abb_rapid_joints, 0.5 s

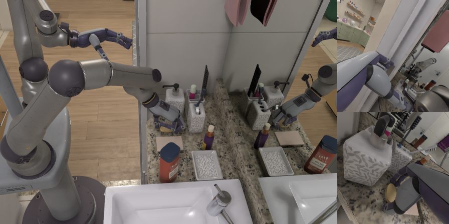R joints -16 31 98 112 -42 -98, 544 -145 16, 2 0 -100, 92 -38 1, 63, tips 16 8 137, 26 88 138, 5 86 138, -11 31 88. L joints -59 -3 133 79 -57 0, 379 42 263, 69 -63 -36, -71 -69 -14, 106, tips 17 12 136, 28 -115 137, 6 -116 138, -18 -116 134. Camera 353 -892 883, 17 68 -71, 98 -20 5
T_ROB_R: MoveAbsJ [-16.1,31.4,97.8,112.2,-42.5,-98.1], vmax, fine, tool0;
T_ROB_R: g_MoveTo 63.0;
T_ROB_R: Set_thumb [16.2,7.8,136.6];
T_ROB_R: Set_index [25.8,88.1,138.1];
T_ROB_R: Set_middle [5.5,86.4,138.1];
T_ROB_R: Set_ring [-10.9,30.7,88.0];
T_ROB_L: MoveAbsJ [-58.8,-2.9,132.9,78.9,-57.5,-0.4], vmax, fine, tool0;
T_ROB_L: g_MoveTo 105.6;
T_ROB_L: Set_thumb [16.5,12.1,135.8];
T_ROB_L: Set_index [28.4,-114.9,137.3];
T_ROB_L: Set_middle [5.5,-115.6,137.8];
T_ROB_L: Set_ring [-17.6,-116.1,133.8];

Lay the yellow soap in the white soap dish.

T_ROB_R: MoveAbsJ [-16.3,31.6,98.1,110.9,-42.4,-96.8], vmax, fine, tool0;
T_ROB_R: g_MoveTo 52.1;
T_ROB_R: Set_thumb [16.2,8.9,136.6];
T_ROB_R: Set_index [24.4,77.5,138.1];
T_ROB_R: Set_middle [5.5,76.2,138.1];
T_ROB_R: Set_ring [-10.9,30.8,88.0];
